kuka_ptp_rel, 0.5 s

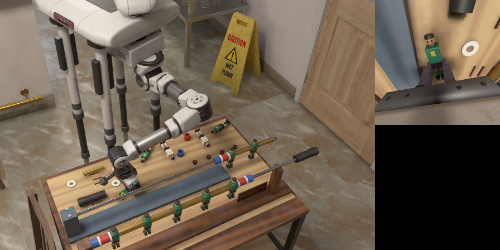R joints 6 101 101 107 79 86 -15, 501 -372 32, 2 17 -98, -100 9 0, 23. Torso joints 587. Base. Camera 1338 -1047 1371, -47 57 -68, 75 66 4

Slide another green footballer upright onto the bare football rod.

PTP_REL {A1 -9.76, A2 7.39, A3 -9.63, A4 6.58, A5 -8.52, A6 4.96, A7 -0.87}
GRIP(0.2)
